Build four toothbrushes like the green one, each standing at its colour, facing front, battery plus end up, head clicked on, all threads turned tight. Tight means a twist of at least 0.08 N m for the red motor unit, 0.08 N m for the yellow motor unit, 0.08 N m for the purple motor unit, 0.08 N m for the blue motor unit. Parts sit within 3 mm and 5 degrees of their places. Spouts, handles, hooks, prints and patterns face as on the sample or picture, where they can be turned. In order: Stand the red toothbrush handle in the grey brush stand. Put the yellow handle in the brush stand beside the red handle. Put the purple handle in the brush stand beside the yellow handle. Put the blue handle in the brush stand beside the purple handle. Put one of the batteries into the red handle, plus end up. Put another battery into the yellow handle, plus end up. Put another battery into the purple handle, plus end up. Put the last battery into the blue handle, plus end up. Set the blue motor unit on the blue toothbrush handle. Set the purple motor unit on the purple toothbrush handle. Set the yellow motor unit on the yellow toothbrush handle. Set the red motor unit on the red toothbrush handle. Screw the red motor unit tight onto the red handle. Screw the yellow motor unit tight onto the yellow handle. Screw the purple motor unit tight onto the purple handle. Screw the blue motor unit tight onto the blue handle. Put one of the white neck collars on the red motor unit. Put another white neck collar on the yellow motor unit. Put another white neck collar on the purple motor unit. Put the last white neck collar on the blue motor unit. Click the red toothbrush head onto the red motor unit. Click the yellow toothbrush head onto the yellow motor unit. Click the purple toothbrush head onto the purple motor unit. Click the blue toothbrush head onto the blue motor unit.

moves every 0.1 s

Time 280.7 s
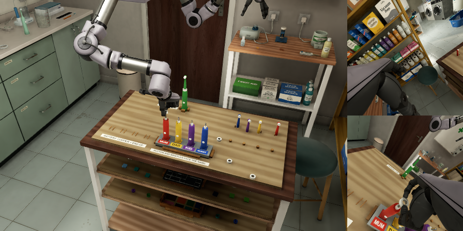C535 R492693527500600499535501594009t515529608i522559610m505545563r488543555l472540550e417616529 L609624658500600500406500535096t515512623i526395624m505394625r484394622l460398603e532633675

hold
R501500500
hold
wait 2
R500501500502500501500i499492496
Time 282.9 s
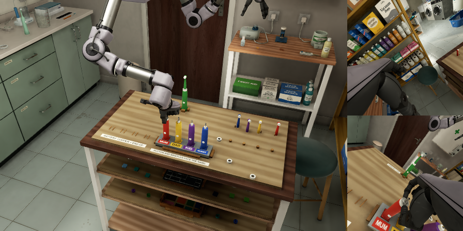C535 R493702526499600506535495593009t515529608i522559610m505545563r488543555l472540550e423624534 L609624658500600500406500535096t515512623i526395624m505394625r484394622l460398603e532633675

Rt502507498i499492495
R500500500
hold
hold
hold
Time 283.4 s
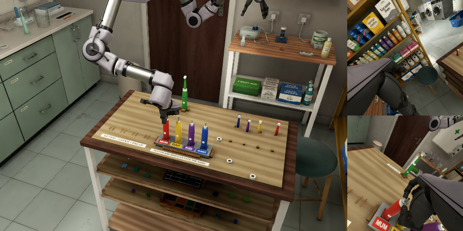C535 R493702526499600506535495593009t515528608i522559609m505545563r488543555l472540550e423624534 L609624658500600500406500535096t515512623i526395624m505394625r484394622l460398603e532633675

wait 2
R500500500t501504499i500496498
R500499500t500501500i500499500
Rt500499500i500501500
Rt500499500
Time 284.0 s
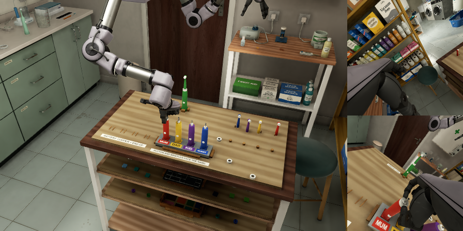C535 R493702526499600506535495593011t515527608i522561610m505545563r488543555l472540550e423623534 L609624658500600500406500535096t515512623i526395624m505394625r484394622l460398603e532633675

Rt500499499i500501499
Rt500498500
Rt500494500i500505500m500500501r500500501
Rt500492501i501510500m500499505r500498505l500499504
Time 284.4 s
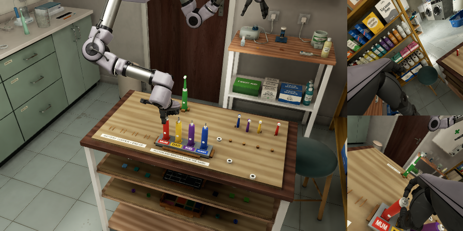C535 R493702526499600506535495593017t515523608i522564609m505545563r488543556l472540551e423623534 L609624658500600500406500535096t515512623i526395624m505394625r484394622l460398603e532633675

Rt500496500m500498507r500499505
Rt501500500m500499507r500499505l500499504
R500497500t500502500i500501501m500500506r500499505l500499505
R500486500r500499505
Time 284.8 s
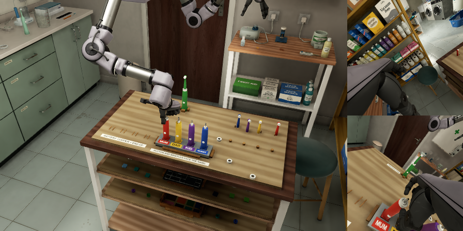C535 R493701526499600506535495593021t515521608i523571610m505543572r489541563l473538557e423623534 L609624658500600500406500535096t515512623i526395624m505394625r484394622l460398603e532633675

R499475500m500500503r500499504l500499503
R499469500
R500471501l500500501
R500482501
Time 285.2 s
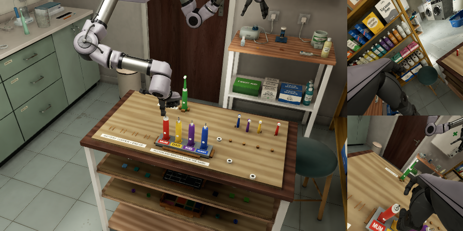C535 R493689526499600505535495593020t515522608i523571610m505543574r489540566l473538559e418614526 L609624658500600500406500535096t515512623i526395624m505394625r484394622l460398603e532633675

hold
hold
hold
B501500500
B507499500
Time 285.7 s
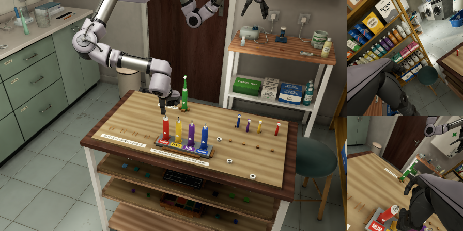C535 R493689527499600506535495593020t515522608i523571610m505543574r489540566l473538559e417612525 L609624658500600500406500535096t515512623i526395624m505394625r484394622l460398603e532633675

B518497500
B531494500
B543492500
B552491501
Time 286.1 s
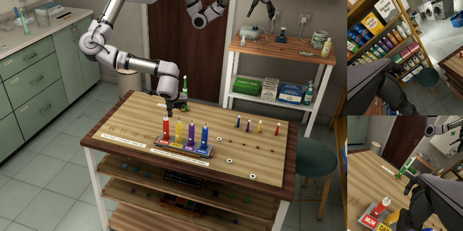C535 R502689521499600506535495593020t515522608i523571610m505543574r489540566l473538559e427612519 L618624652500600500406500535096t515512623i526395624m505394625r484394622l460398603e542633669

B560490501
B565489501
B568489500
B568489500
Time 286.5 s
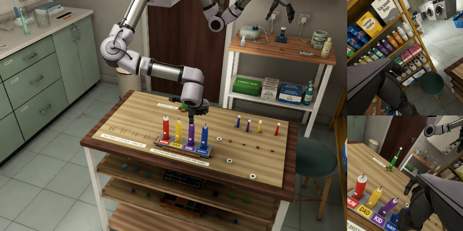C535 R525689508499600506535495593020t515522608i523571610m505543574r489540566l473538559e450613506 L641624639500600500406500535096t515512623i526395624m505394625r484394622l460398603e564633656

B565489501
B560489501
B552491501
B544493500
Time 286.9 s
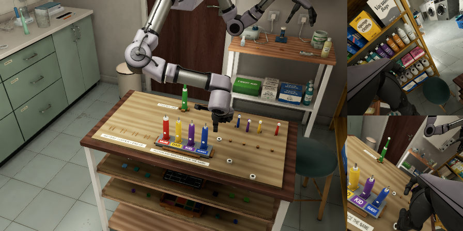C535 R548689495499600506535495594020t515522608i523571610m505543574r489540566l473538559e472613493 L663624627500600500406500534096t515512623i526395624m505394625r484394622l460398603e586633644

R500500500 B532495500
B519496500
B508498500
hold
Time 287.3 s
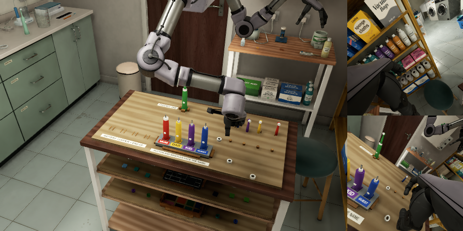C535 R557689490499600506535495594020t515522608i523571610m505543574r489540566l473538559e481613488 L672624622500600500406500534096t515512623i526395624m505394625r484394622l460398603e595633639

hold
hold
hold
hold
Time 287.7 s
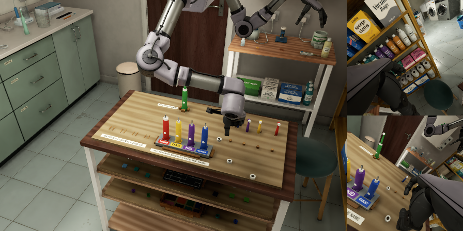C535 R556689490499600506535495594020t515522608i523571610m505543574r489540566l473538559e481613489 L671624622500600500406500534096t515512623i526395624m505394625r484394622l460398603e595633639

R500508509500495500500
R500517519499490500500
R501527530499485499500
R501532535499481499500
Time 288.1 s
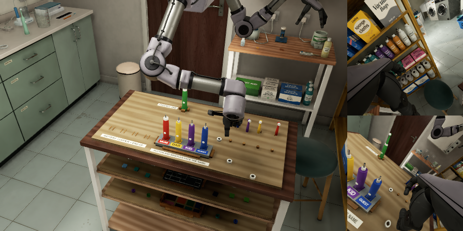C535 R556695497499600505523496597020t515522608i523571610m505543574r489540566l473538559e484623498 L671624622500600500406500534096t515512623i526395624m505394625r484394622l460398603e595633639

R501534537499480500500
R501534537498480500500
R500535537498479500500
R500535537498480499500
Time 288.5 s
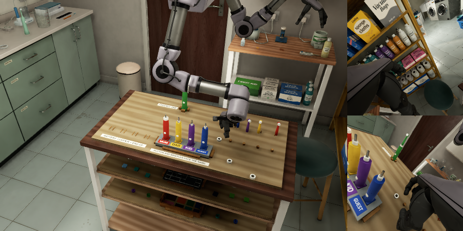C535 R556709512499600503495497600020t515522608i523571610m505543574r489540566l473538559e494638521 L671624622500600500406500534096t515512623i526395624m505394625r484394622l460398603e595633639

R500536537498479499500
R500536536498480500500
R500532530498482500500
R500528524498485500500
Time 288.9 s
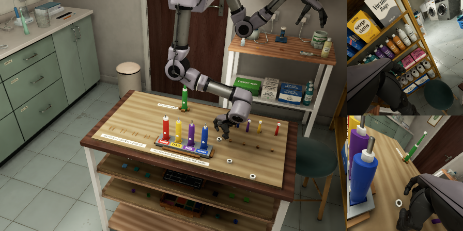C535 R556724526500600501467499595020t515522608i523571610m505543574r489540566l473538559e506644540 L671624622500600500406500534096t515512623i526395624m505394625r484394622l460398603e595633639

R500519514499490500500
R501509505499495500500
R500503500
hold
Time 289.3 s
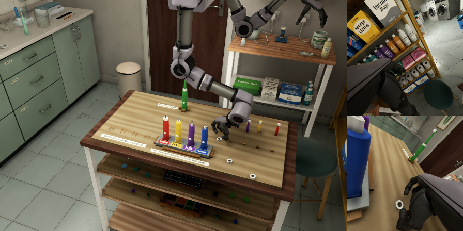C535 R556729530500600500458500591020t515522608i523571610m505543574r489540566l473538559e511644545 L671624622500600500406500534096t515512623i526395624m505394625r484394622l460398603e595633639

hold
hold
R499506500
R498512501t500502500i500498500
